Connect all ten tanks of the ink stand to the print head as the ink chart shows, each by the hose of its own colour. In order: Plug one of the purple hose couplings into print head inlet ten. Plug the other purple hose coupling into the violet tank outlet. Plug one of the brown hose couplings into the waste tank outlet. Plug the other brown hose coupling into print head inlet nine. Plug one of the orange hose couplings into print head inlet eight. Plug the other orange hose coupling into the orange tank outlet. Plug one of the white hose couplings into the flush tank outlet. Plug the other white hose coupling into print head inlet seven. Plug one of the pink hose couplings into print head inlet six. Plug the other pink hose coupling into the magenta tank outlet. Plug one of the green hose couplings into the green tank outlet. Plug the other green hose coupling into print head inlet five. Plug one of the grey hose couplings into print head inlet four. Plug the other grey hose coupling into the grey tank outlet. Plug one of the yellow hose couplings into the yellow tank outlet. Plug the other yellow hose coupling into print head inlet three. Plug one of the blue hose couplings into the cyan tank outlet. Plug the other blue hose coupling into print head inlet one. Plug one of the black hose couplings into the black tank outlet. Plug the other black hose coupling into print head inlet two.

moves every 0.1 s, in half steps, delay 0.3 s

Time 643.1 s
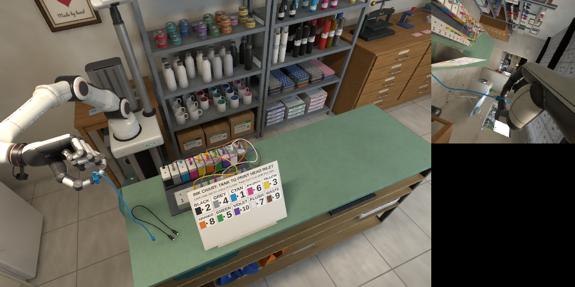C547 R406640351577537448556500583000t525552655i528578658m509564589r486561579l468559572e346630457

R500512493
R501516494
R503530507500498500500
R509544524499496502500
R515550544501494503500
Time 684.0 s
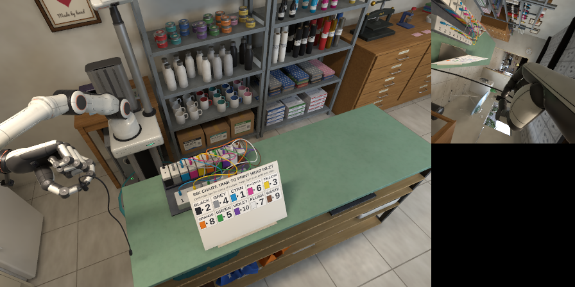C547 R399639344576538448556500583000t524552654i526579657m509564589r486561579l469559572e344639448

hold
hold
hold
hold
hold
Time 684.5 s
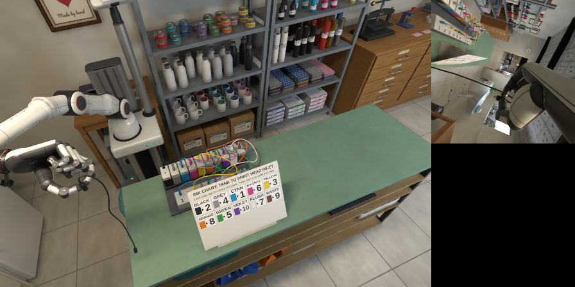C547 R399639344576538448557500582000t524552654i526579657m509564589r486561579l469559572e344639447

hold
hold
hold
hold
hold
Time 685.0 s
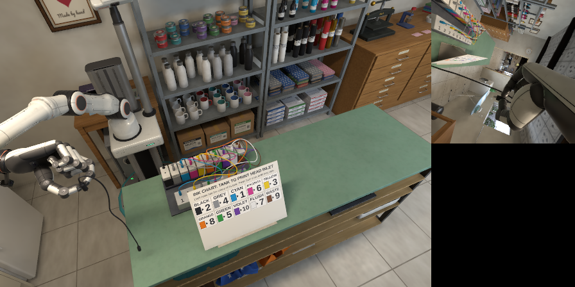C547 R399639344576538448557500582000t524552654i526579657m509564589r486561579l469559572e344639448

hold
hold
hold
hold
hold
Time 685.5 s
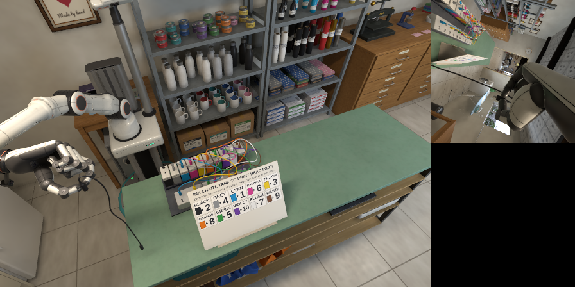C547 R399639344576538448557500582000t524552654i526579657m509564589r486561579l469559572e344639448

hold
hold
hold
hold
hold
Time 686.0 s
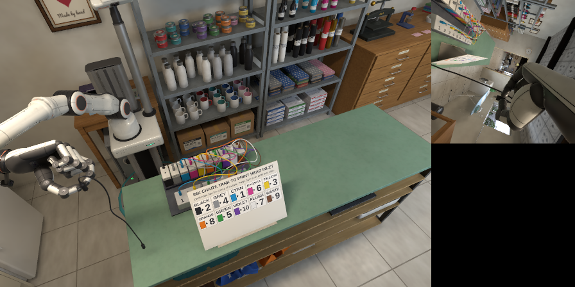C547 R399639344576538448557500582000t524552654i526579657m509564589r486561579l469559572e344639448

hold
hold
hold
hold
hold
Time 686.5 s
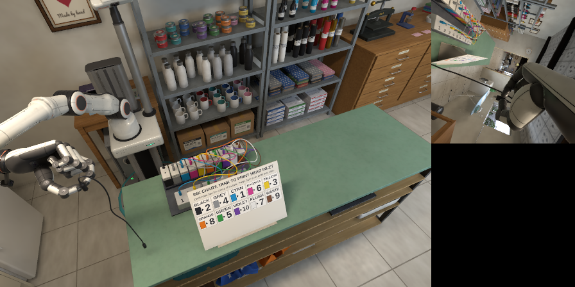C547 R399639344576538448557500582000t524552654i526579657m509564589r486561579l469559572e344639448

hold
hold
hold
hold
hold
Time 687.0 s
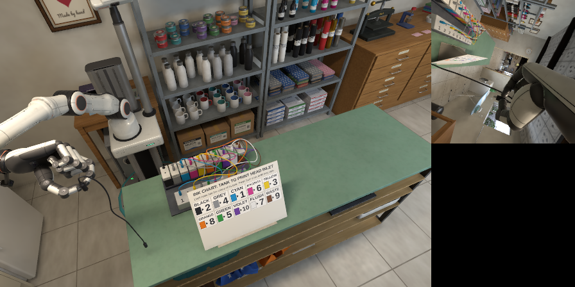C547 R399639344576538448557500582000t524552654i526579657m509564589r486561579l469559572e344639448

hold
hold
hold
hold
hold
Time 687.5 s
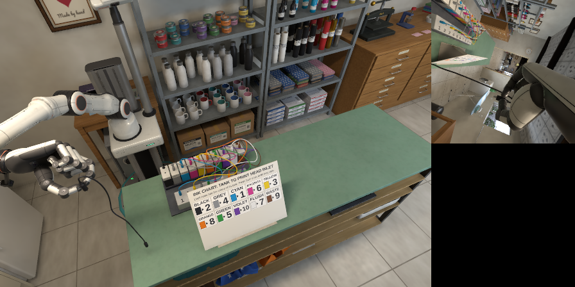C547 R399639344576538448557500582000t524552654i526579657m509564589r486561579l469559572e344639448

hold
hold
hold
R501500506
R502512508
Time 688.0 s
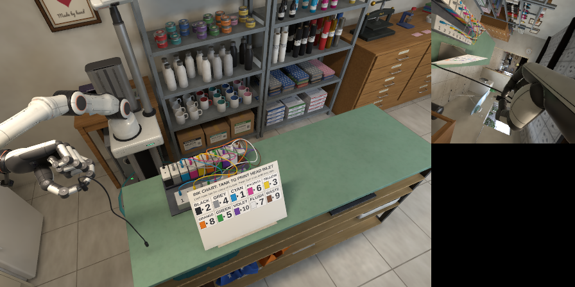C547 R399639344576538448557500582000t524552654i526579657m509564589r486561579l469559572e344639448

R503528511500498500500
R503544518501496503500t505523487
R503556525501494503500
R509560543502490504500
R513562562503488507500
R518556582502486508500
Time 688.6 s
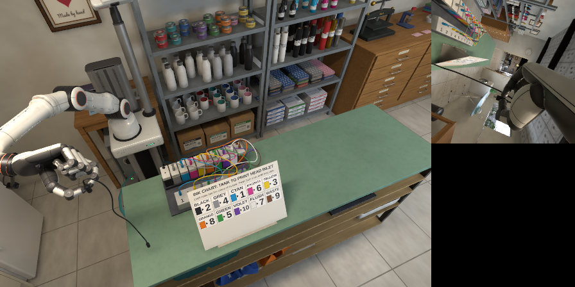C547 R400645346577538449556500583000t524552654i526579657m509564589r486561579l469559572e344635451

R521554595504484509500
R522558598505482510500
R523564596505478510500
R522568594505476510500
R522570591505476510500
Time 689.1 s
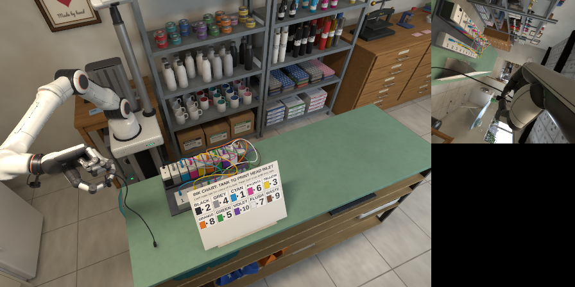C547 R404661364580541456547502588000t524552655i526579657m509564589r486561579l469559572e347624465

R520570590505476510500
R522572591505476510500
R522572591505478510500
R522572591505478510500
R521568593505478510500
